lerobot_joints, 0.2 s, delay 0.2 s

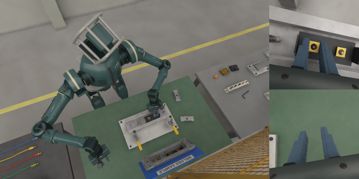R joints 83 64 -76 105 -107 79 40, 529 -324 1017, 42 0 -91, 1 -100 1, 25. L joints 48 45 -59 119 -138 82 47, 475 154 899, 47 -12 -87, -26 -97 -1, 18. Torso joints 402. Base. Camera 655 -239 2067, -34 30 -89, 61 79 3
{"right_j1.pos": 83.2, "right_j2.pos": 64.3, "right_j3.pos": -76.3, "right_j4.pos": 104.9, "right_j5.pos": -107.3, "right_j6.pos": 79.0, "right_j7.pos": 40.1, "right_grip.pos": 23, "left_j1.pos": 47.8, "left_j2.pos": 44.9, "left_j3.pos": -59.5, "left_j4.pos": 118.8, "left_j5.pos": -137.8, "left_j6.pos": 82.1, "left_j7.pos": 47.4, "left_grip.pos": 17, "t1.pos": 402.1, "forward.pos": 0.0, "left.pos": 0.0, "turn_left.pos": 0.0}

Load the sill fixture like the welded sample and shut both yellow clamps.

{"right_j1.pos": 83.2, "right_j2.pos": 64.3, "right_j3.pos": -76.3, "right_j4.pos": 104.9, "right_j5.pos": -107.3, "right_j6.pos": 79.0, "right_j7.pos": 40.1, "right_grip.pos": 23, "left_j1.pos": 46.8, "left_j2.pos": 44.7, "left_j3.pos": -60.1, "left_j4.pos": 118.2, "left_j5.pos": -139.2, "left_j6.pos": 80.8, "left_j7.pos": 47.4, "left_grip.pos": 30, "t1.pos": 402.1, "forward.pos": -0.2, "left.pos": 0.2, "turn_left.pos": 0.0}
